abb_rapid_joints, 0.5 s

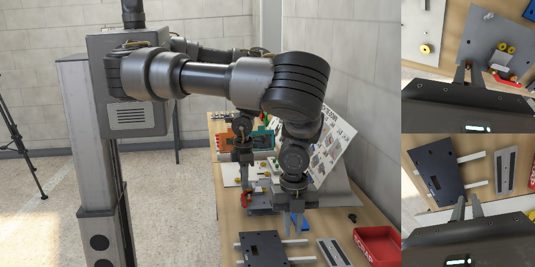R joints 92 37 -125 113 -58 -11 -108, 440 -278 95, 0 0 -100, 100 1 0, 16. L joints 80 9 -117 115 -67 -20 19, 361 92 63, 0 0 -100, 10 -100 0, 15. Torso joints 857. Base. Camera 232 -1069 637, -1 95 -32, 100 -1 -6
T_ROB_R: MoveAbsJ [91.5,37.1,-124.7,112.8,-57.8,-11.3,-108.3], vmax, fine, tool0;
T_ROB_R: g_MoveTo 16.2;
T_ROB_L: MoveAbsJ [80.5,9.2,-117.4,114.9,-67.0,-20.4,19.3], vmax, fine, tool0;
T_ROB_L: g_MoveTo 14.6;
Set_torso [856.8];
Set_base [0.0,0.0,0.0];

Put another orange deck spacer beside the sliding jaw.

T_ROB_L: MoveAbsJ [80.1,9.1,-117.5,114.4,-66.9,-20.8,18.9], vmax, fine, tool0;
T_ROB_L: g_MoveTo 0.0;
Set_base [-0.1,0.0,0.0];
